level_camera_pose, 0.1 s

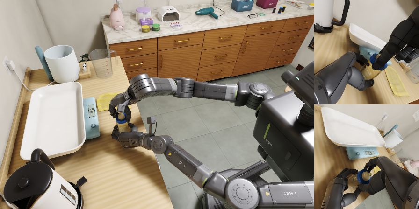R -147 625 562, 0 100 -1, -87 0 50, 47, tips 15 16 125, 24 78 126, 6 78 125, -9 41 57, -22 41 51. L -149 692 561, -38 36 85, 91 0 40, 44, tips 16 -16 124, 24 -74 125, 6 -76 125, -10 -43 56, -22 -42 51. Camera 1618, 0 70 71, 100 0 0
R463656391500600499413500550047t500500500i500500500m500500500r500500500l500500500 L463673390462536585591500540044t500500500i500500500m500500500r500500500l500500500

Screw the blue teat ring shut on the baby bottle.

R463656390501600500407501536050t500498500i500501500m500501500l500499500 L463673390462536585591500541030t504461488i498520495m499521494l501501500
